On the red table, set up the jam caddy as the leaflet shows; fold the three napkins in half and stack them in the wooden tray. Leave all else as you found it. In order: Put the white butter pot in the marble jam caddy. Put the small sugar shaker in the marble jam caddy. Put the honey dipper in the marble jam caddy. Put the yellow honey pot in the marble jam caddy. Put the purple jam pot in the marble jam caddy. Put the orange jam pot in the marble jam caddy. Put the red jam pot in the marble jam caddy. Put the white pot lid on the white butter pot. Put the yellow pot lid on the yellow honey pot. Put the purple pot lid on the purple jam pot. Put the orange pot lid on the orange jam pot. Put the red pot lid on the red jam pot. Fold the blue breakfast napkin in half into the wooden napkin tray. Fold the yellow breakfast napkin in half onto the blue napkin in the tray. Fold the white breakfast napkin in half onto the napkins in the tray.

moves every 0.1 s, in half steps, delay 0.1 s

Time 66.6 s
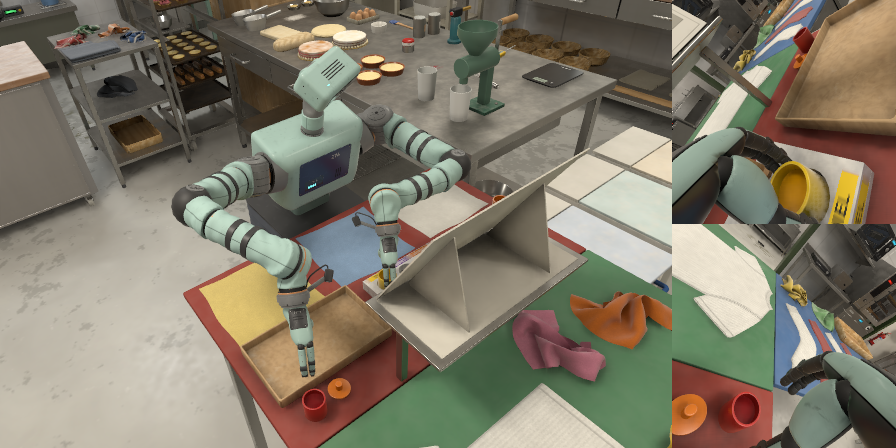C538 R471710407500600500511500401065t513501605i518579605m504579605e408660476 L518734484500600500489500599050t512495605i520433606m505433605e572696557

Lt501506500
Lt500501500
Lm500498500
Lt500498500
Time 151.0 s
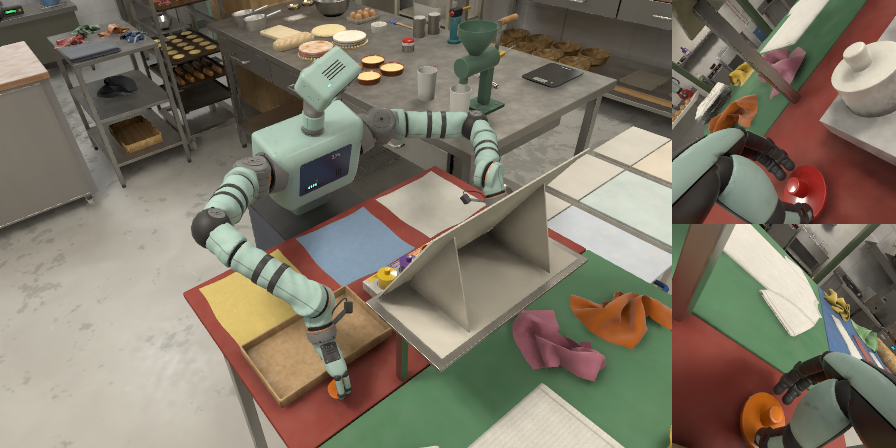C538 R485740410500600500531500405034t513516604i520563605m505563605e417673471 L601740516500600499456501590035t513484605i520437606m506437605e598696612

hold
hold
L497496501
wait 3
R498500503t500502500i500499500m500499500
R495502504t500506499i500497499m500497499
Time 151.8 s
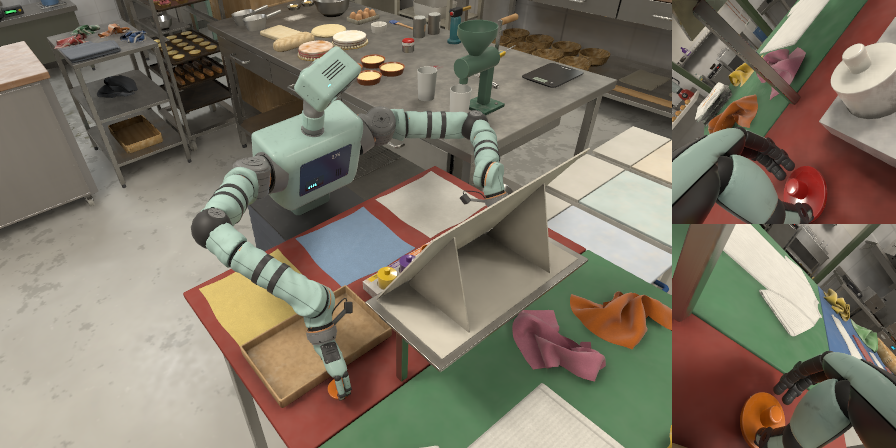C538 R485741410500600500531500405033t513516604i520563605m505562605e417673471 L601740516500600499456501590035t513484605i520437606m506437605e598696612

R495500504t500504500i500495500m500495500
R498498503t500502500i500499500m500499500
Rt500505500i500498500m500498500
Rt500499500i500501500m500501500
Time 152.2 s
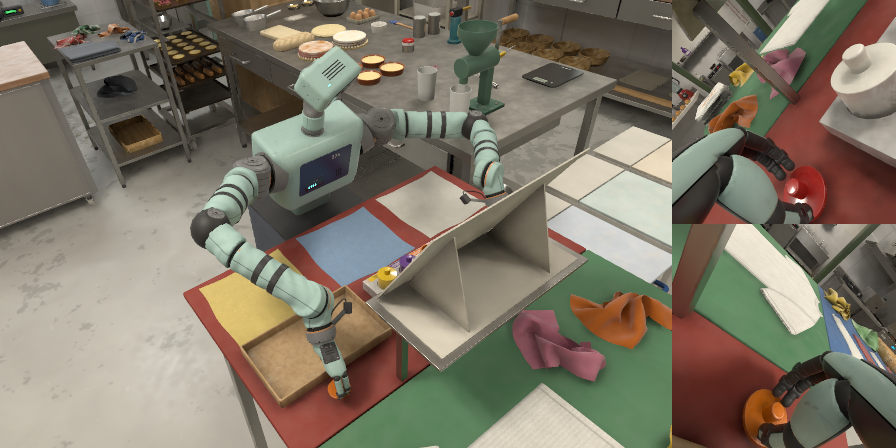C538 R485741410500600500531500405026t513521604i520560605m505559605e417673471 L601740516500600499456501590035t513484605i520437606m506437605e598696612

Rt500502500i500498500m500498500
hold
Rt500503500i500496500m500496500
Rt500503500i500496500m500496500
Rt500503500i500496500m500496500
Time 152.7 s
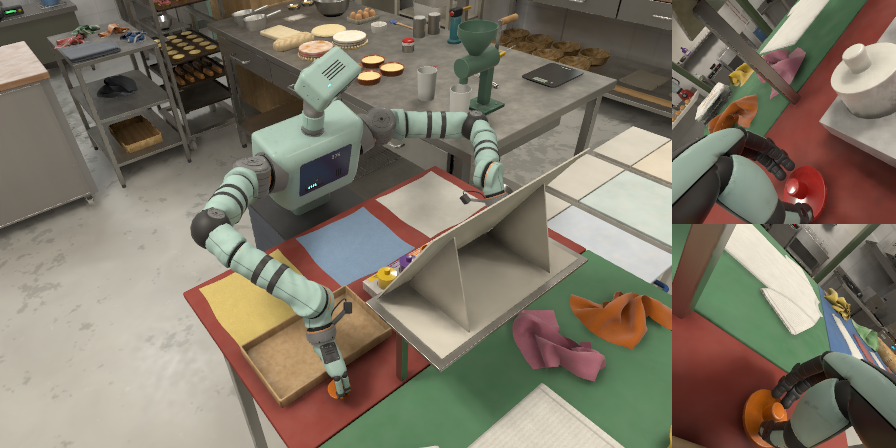C538 R485741410500600500531500405019t513524604i520556605m505556605e417673471 L601740516500600499456501590035t513484605i520437606m506437605e598696612

Rt500503500i500496500m500496500
Rt500503500i500496500m500496500
Rt500503500i500496500m500496500
Rt500504500i500495500m500496500
